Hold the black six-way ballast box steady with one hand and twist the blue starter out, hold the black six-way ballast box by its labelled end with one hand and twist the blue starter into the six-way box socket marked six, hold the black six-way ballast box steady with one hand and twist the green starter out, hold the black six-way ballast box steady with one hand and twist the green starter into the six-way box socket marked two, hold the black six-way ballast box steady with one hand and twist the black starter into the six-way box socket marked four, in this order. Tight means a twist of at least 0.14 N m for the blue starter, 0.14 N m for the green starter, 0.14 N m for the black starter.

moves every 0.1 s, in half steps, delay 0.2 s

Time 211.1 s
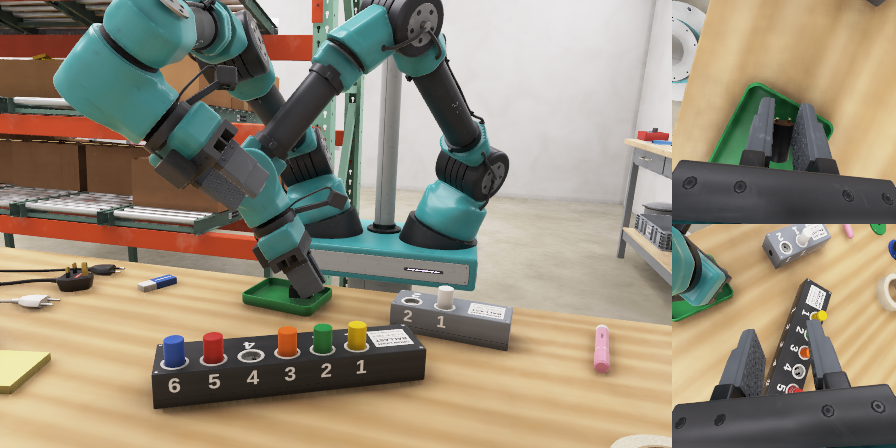C514 R474530409574565520559453434040 L494570443550587497493500400020

R503500505487494498500 L500434490500498522500
R508500511474484495500 L500440480502498540500
R511500516460476494500 L501460475503498553500
R514502518452470494500 L501478475502496561500
R517498521446466495500 L501482473503496565500
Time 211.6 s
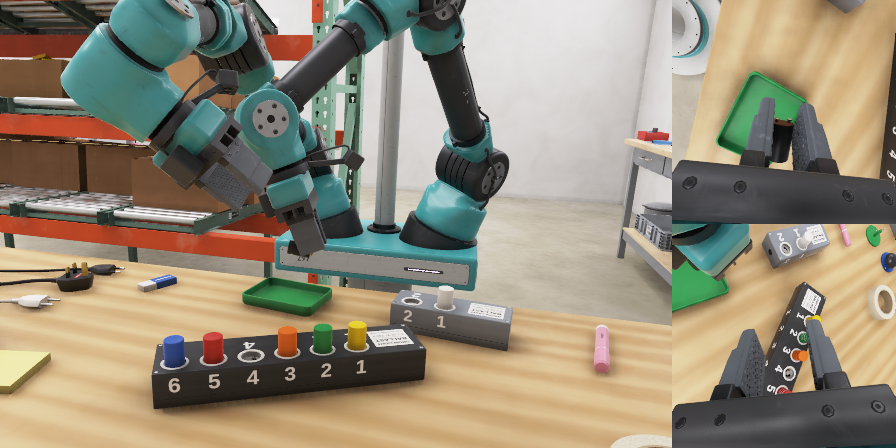C514 R476530411574565516563440451040 L494554439525597498494499400020

R517502521442464494500 L500482471503496565500
R517500523440462494500 L500478471503496565500
R517500521440464498500 L499478474505498562500
R519500523440464498500 L501478475504498560500
R519500523441462500500 L501482477505496554500
